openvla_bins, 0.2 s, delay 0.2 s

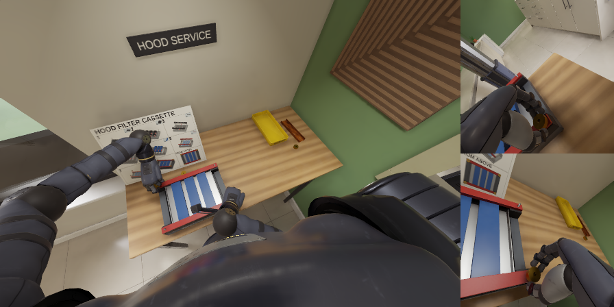R -3 204 651, 0 52 85, 24 -83 51, 24, tips 14 27 125, 24 67 125, 6 65 125, -10 43 56, -22 42 51. L -335 139 692, 0 53 85, -21 -83 52, 24, tips 14 -26 124, 24 -64 126, 6 -67 125, -10 -42 56, -22 -42 51. Base. Head -18 58. Camera 747, 0 -53 -85

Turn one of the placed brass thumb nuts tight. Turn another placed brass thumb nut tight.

128 128 128 127 83 55 85 129 128 128 128 128 128 128 128 128 128 127 131 128 127 130 128 129 128 128 83 56 86 129 128 128 128 128 128 128 129 128 128 129 131 128 129 130 128 128 128 128 128
